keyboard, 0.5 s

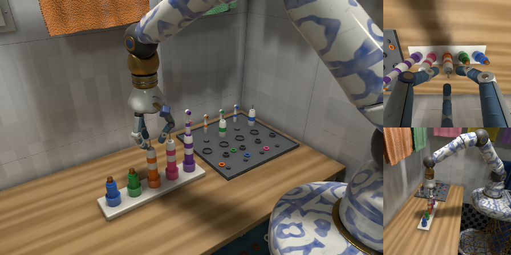R -115 397 637, -1 100 -1, -100 -1 -7, 38, tips 0 -27 146, 24 14 146, -23 13 146. Base. Camera 567, -1 50 87, 100 2 0

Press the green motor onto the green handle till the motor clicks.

> a6 r27 w50
